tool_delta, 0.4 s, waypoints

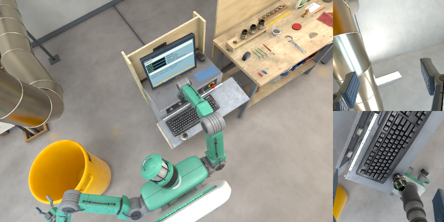R -37 1225 655, 0 100 0, 76 0 -65, 116. L -1028 1301 -2, -74 -17 65, -66 8 -74, 84. Base. Camera 1545, -13 89 43, 99 14 0

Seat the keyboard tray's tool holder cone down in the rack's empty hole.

R501500500 L499499500 B498443505
